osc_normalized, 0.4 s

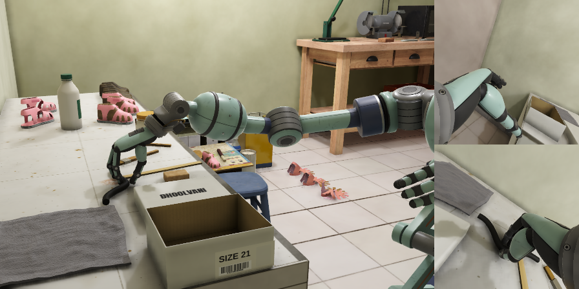R 741 -566 664, 16 -6 -99, 91 -37 17, 14, tips 15 30 124, 21 59 126, 4 60 126, -13 62 122. L 532 38 794, 62 -64 -45, -78 -52 -34, 96, tips 15 12 123, 21 -106 124, 4 -106 125, -13 -107 122. Camera 1169 377 1070, -58 -76 -30, -80 60 0

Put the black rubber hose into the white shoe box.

[-0.003, -0.004, 0.022, 0.000, 0.000, 0.000, 1.00, 0.001, 0.035, -0.002, 0.001, 0.006, -0.002, 0.000, -0.043, -0.003, 0.003, -0.034, 0.001, 0.000, 0.000, 0.000, 0.000, 0.000, 0.000, -1.00, 0.000, 0.000, 0.000, 0.000, 0.000, 0.000, 0.000, 0.000, 0.000, 0.000, 0.000, 0.000]
